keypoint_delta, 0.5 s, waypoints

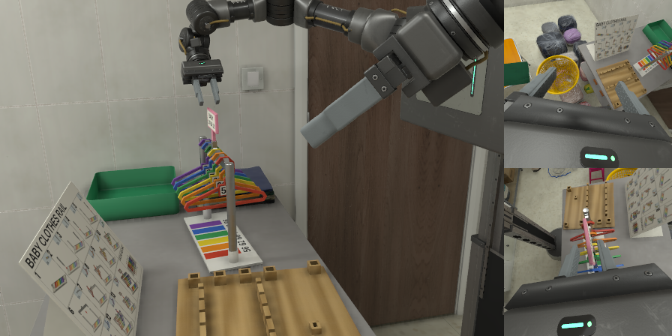R -124 210 1304, 22 72 -66, -95 0 -32, 34. L 79 93 450, -69 64 33, 42 0 91, 110. Base. Camera 1472, -1 30 95, 100 3 0

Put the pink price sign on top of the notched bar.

R497491526535498507457498487 L500500500 B500500500
